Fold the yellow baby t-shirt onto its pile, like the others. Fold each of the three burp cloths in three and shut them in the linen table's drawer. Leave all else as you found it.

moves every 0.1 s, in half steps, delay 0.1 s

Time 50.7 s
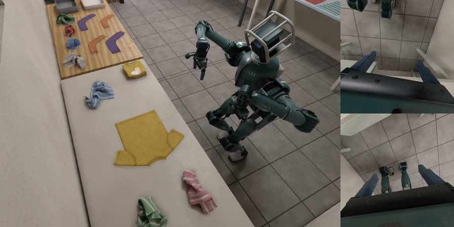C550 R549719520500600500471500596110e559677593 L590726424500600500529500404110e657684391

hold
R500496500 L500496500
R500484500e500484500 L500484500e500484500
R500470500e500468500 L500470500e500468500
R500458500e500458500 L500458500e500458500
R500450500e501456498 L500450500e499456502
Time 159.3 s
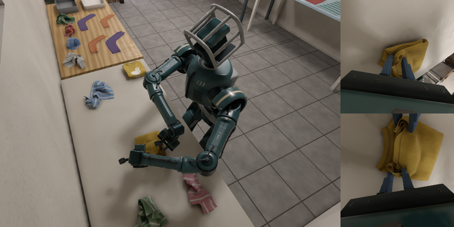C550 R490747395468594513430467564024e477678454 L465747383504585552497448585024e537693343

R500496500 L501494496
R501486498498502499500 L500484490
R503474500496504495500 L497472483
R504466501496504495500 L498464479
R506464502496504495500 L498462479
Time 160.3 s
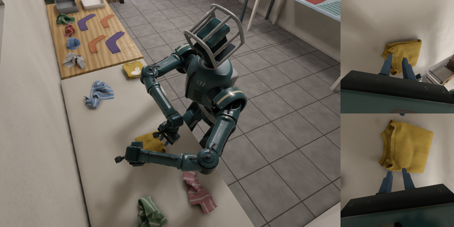C550 R492734396474596508434477572030e473672458 L463735378503589546492454589030e536687343

R495480524490514497500 L489478502482488494500
R494480530490514497500 L488480504480488493500e482466512
R491480537490514497504 L490480507480488493504
R488482545491514499500 L489480512481488496500
R485484548491514499500 L488484514481488496500
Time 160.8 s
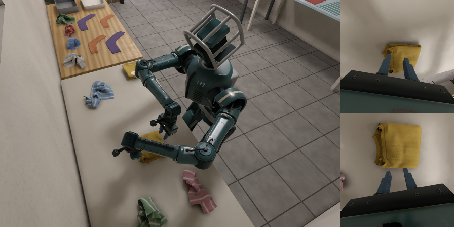C550 R490729404477597501444486582034e465668467 L460729379503595530479472594034e532680345

R483488552491514499500 L486488517482490494500
R481490555491514499504 L485490521482490494504
R480490557491512499500 L485492524483490496500
R480492557491512499500 L486494527485490494500
R480496557492512497500 L483496527486490495500
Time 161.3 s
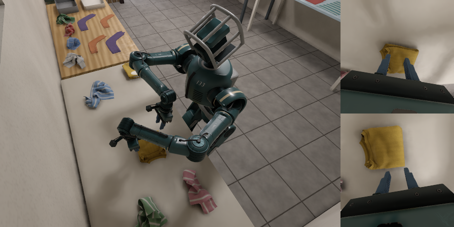C550 R485726419478597495454494589038e456666482 L456726384505599514469488594038e525674351

R479498554494510498503 L485498528488492496500
R481498548496508499500 L486498527488494496500
R484498540496508499500 L488498524490494497503
R490500525 L492498514
L498500506
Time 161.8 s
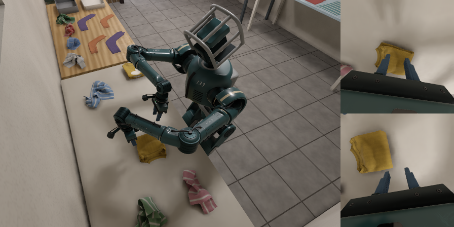C550 R480725432478597491462500593041e451666498 L452725391508600504463500593041e517672358

L500500500500500500500
hold
hold
hold
hold
R502502494498504499500 L500504507500496500500
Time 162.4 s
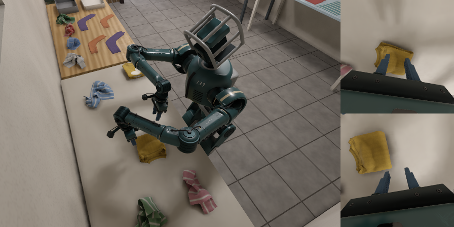C550 R480725432478597491462500593041e450666499 L452725392508600503462500593041e517672359

R502506487497508500500 L500508514498492499500
R501510481496510499500 L499510522497490498500
R502514480497512498500 L498512523497488498500
R501516478497514498500 L497514525497486498500e487498515
R501516478497516498500 L498518523497484498500e487498515
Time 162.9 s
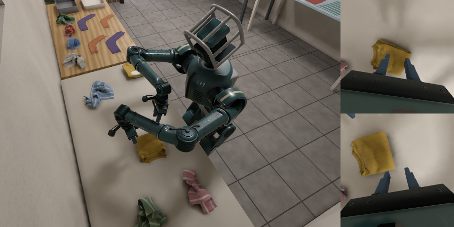C550 R481727429478597491469502595041e451668496 L452727396509600502456502590041e515672361

R501520481495518497500 L500520524498482496500
R503524482494516498500 L499524526496482495500
R500524483494516498500 L498524523495482497500
R500524486495518497500 L500526524497484498500
R503526490497518498500 L501528523497482498500
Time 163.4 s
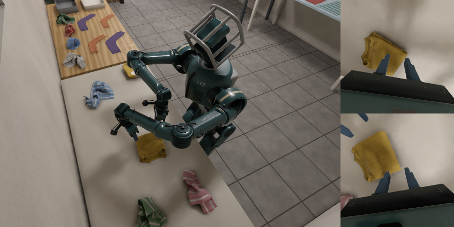C550 R481733423479597490484507599041e451671491 L452733402512599500442507581041e511674366

R503528492496518499500 L501528520495482497500
R501528496494516498500 L500528517496484495500
R500526500494516498500 L501528516498484496500
R499526502496514499500 L501530513497486498500
R500526500497512500500 L500528510497486498500
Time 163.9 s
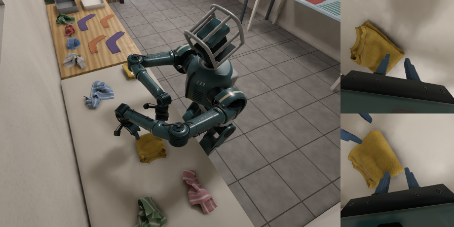C550 R481740422479597489501512599041e451676490 L452740408516599500430511571041e508677369

R501524498497512500500 L500526510498488499500
R500520500497510500500 L500522507498490499500
R500512500
L502504501
hold
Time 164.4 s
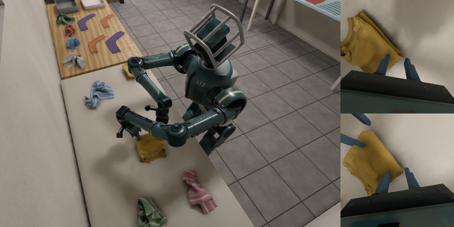C550 R481746422478597488510514599041e451679489 L452746410517599499424514563041e506681371

L500500500
hold
R498506499 L500506500
R498516499 L503516500
R498524499 L504526501
R497526498 L504528501
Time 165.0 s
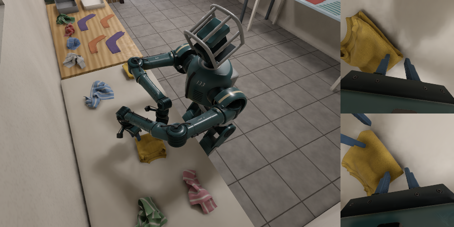C550 R481747421478597489510514599041e451680489 L452748410517599499424514564041e506682371

R498522499 L503522500
R498514499 L500514500
R499508502 L500510500
R499506502 L500508500
hold
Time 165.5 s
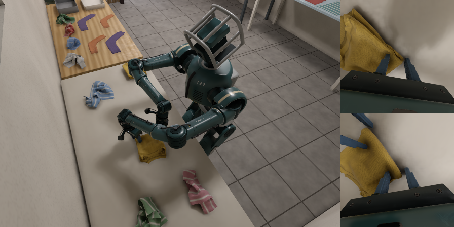C550 R481752421478597488510514599041e452683488 L453753410517599499424514563041e506684371

hold
R500506500
L500506500
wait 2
R499506502
L500506500
R500506500501502498493 L501506498500500500493
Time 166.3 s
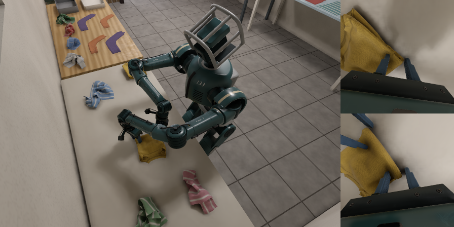C550 R481752421478597488510515598041e452683488 L453753410517599499424514563041e506685371

R500506497 L502506497
R498506496502500501491 L505506496503500500486
R498506496 L504506498
R500508497503500500493 L502508497502500501493
R500506497 L505506496
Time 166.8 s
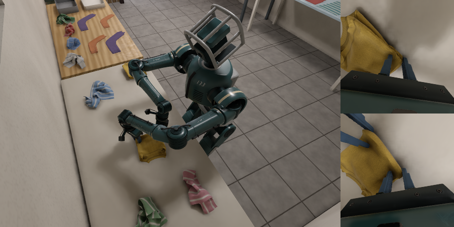C550 R481752420477597488510515598027e452683487 L454753409517598499424514563027e507685371

R500508497501500498493 L504508498500500500492
R498508496 L502508497
R498508499503500500493 L502506497500500500493
R500506497 L503506495
R500508497503500500495 L503508495502500501495
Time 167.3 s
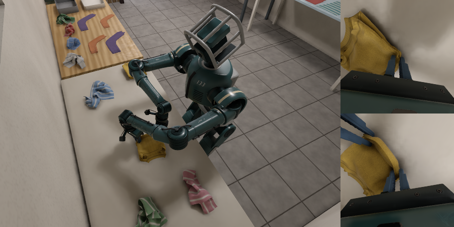C550 R480752419477597487510515598010e452683487 L455753408517598499424514563010e507684369

R499508494501500498495 L503506495502500501495
L503506495
R501506498
hold
hold
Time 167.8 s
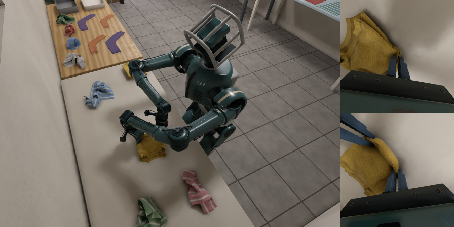C550 R480752418477597488510515598007e452683486 L456753408517599499424513563008e508684368

hold
hold
hold
L501508498
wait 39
R501500498503496500500 L502502494500504500500
R503494495503494500500 L503494492500506500500
R503490492503492500500 L503488490502508501500
R503484492503490500500 L503482490502510501500
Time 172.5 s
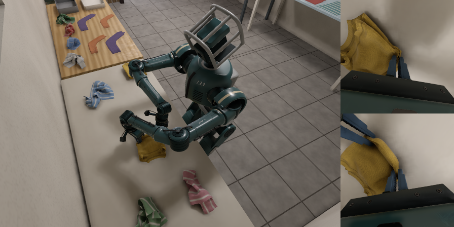C550 R481751417478597488507513599007e453682485 L456752407516599499426513565007e509684367

R503480495503490500500 L503478492502510501500
R503480495503490500500 L502474494503510502500
R503478495504488501500 L502472494503512502500
R503474495504488501500 L503470492502512501500
R503472495503488500500 L502470494502512501500
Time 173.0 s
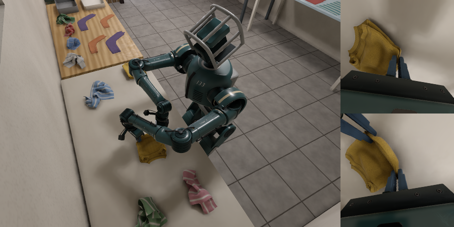C550 R481745416479597489497510599007e453679484 L457745405515599500432510573007e511681365

R504472498503488500500 L501468496503512502500
R503468500504486501500 L500466497503512502500
R503466500506486499500 L501464498503512502500e506480495
R501464498506486499500 L500462500503512502500e504474498
R500460500504486501500 L500458500503510502500
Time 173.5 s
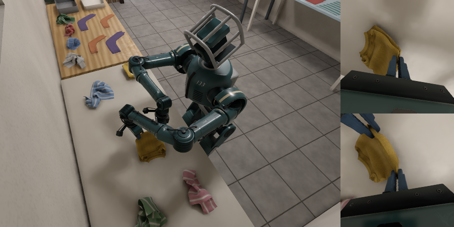C550 R482736415481598491485506599007e454675484 L457736404513599501441507580007e513677363

R500458503503488502500 L499456502502508501500
R499456504503488502500 L499454504503510502500
R498452506504488501500 L499454504503510502500
R498450506503488500500 L498454503503510502500
R498452506503488500500 L497454505502508501500
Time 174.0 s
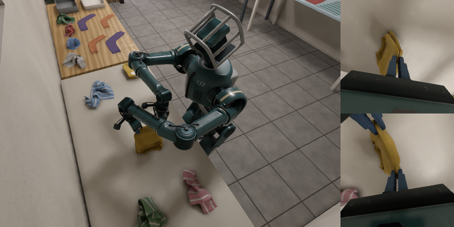C550 R482724416481598492473503596007e454668485 L457723405511599503448504585007e514671362

R497452508504488501500 L497456508502508501500
R497454508504488501500 L500458507503510502500
R499456509504488501500 L498460506503510502500
R497460510502492501500 L497462508e497478510
R495462514502494501500 L494464513e497474515
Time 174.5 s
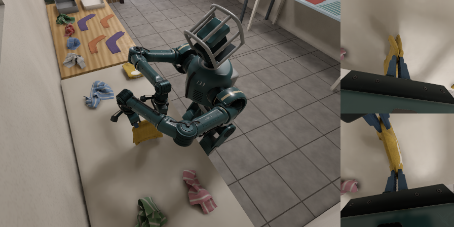C550 R482712418481598493463500593007e455662487 L456712406510599504455501589007e514667364

R493464517 L494466515500502500500
R492466519500498500500 L493468517
R491468523500498500500 L491470520500502500500
R490470525500498500500 L490472525500502500500
R489472526500498500500 L489474526500502500500
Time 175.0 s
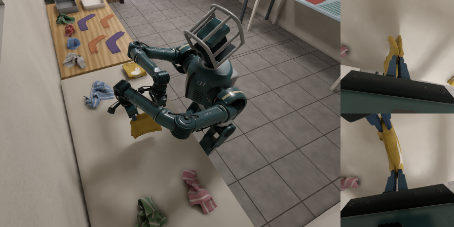C550 R480702423481598492460500592007e455658493 L454703411510599504456501590007e512661369

R489474526500498500500 L489476526
R489476526500498500500 L489476526500502500500
R489478526 L490478525
R490480525502498501500 L490480525
R491482523 L491484523500502500500
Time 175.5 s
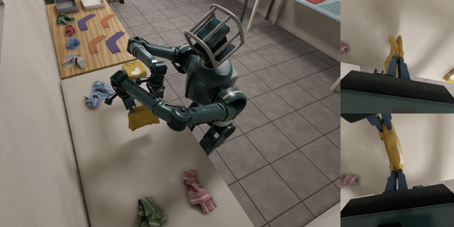C550 R477696431481598492459500591007e453656500 L451696418510599504457501590007e508658376

R491486523501498498500e500488527 L491486520
R491488520e502484528 L492488519
R495492511500498500500 L495492511
hold
R501500498
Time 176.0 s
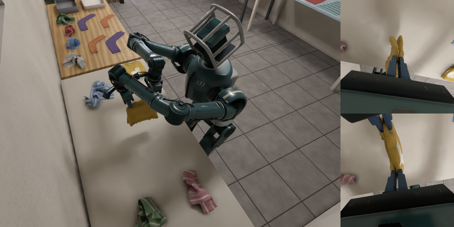C550 R475692435481598492457499590007e453653506 L449693423510599504458501591007e506657382

hold
hold
hold
hold
hold
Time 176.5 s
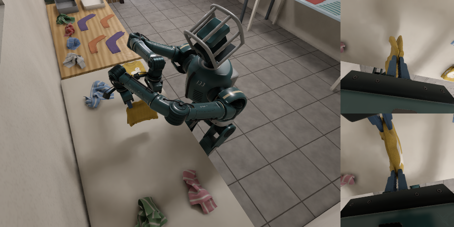C550 R475692435481598492457499590007e453653506 L449693423510599504458501591007e506657382

B500499500
B499496500
B498493500
B498491500
B498489500
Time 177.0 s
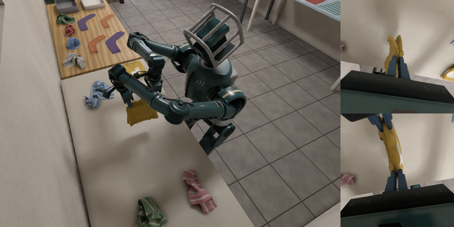C550 R474692437481598492457499590007e453653508 L449693425510599504458501591007e506657384

B497486500
B496483500
B495481499
B495479499
B495477500
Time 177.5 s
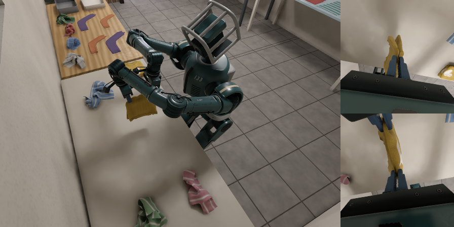C550 R473692446481598492458499591007e451653516 L447693433510599504458501591007e504657392

B494475500
B494473500
B493471499
B493469499
B492467499
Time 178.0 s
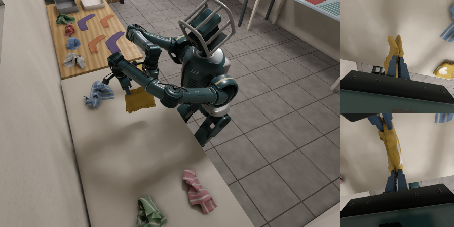C550 R469693460481598492458499591007e449653530 L444693448510599504458501591007e501657406

B492466500
B492465500
L500500500 B492464500
B492463499
B491462499
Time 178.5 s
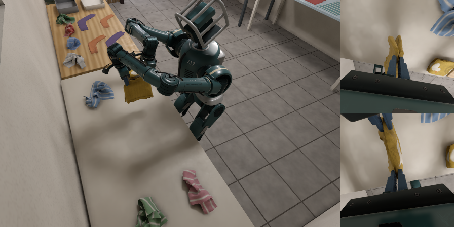C550 R465693479481598492458499591007e445653549 L440693467510599504458501591007e497657424

B491460499
B491460500
B491460500
R500500500 B490460499
B490460499
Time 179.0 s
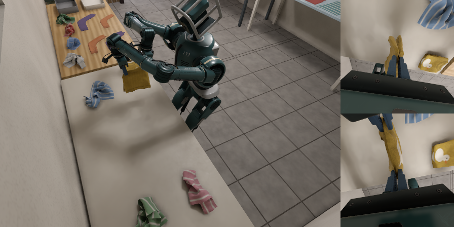C550 R461693501481598492458499591007e440653570 L435694489510599504458501591007e492657446

B491460499
B491460500
B491460500
B491461499
B491462499
